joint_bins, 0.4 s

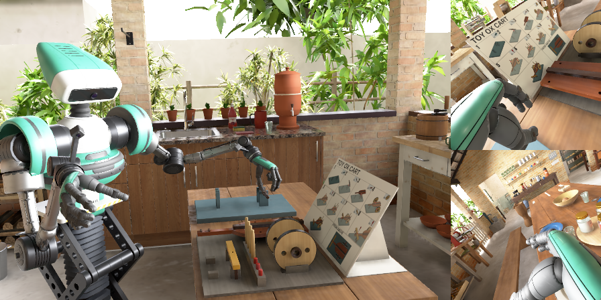R joints 16 7 9 137 -12 -75 86, 523 -327 351, 91 23 -34, 27 -96 8, 96, tips 15 -12 123, 21 106 124, 4 106 125, -13 107 122, -28 104 102. L joints -7 50 35 90 76 -67 -18, 444 546 137, 15 -22 -96, -99 -4 -15, 32, tips 15 -23 124, 24 -70 125, 6 -71 125, -10 -40 66, -22 -39 59. Torso joints 286. Base. Camera 1150 -837 603, -54 82 -19, 84 54 -4

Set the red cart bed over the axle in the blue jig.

128 128 128 128 128 128 128 255 128 128 128 128 128 128 128 128 128 128 128 128 128 128 128 156 139 86 119 140 124 90 85 128 128 128 128 128 128 128 128 128 128 128 128 128 128 128 128 128 128 128
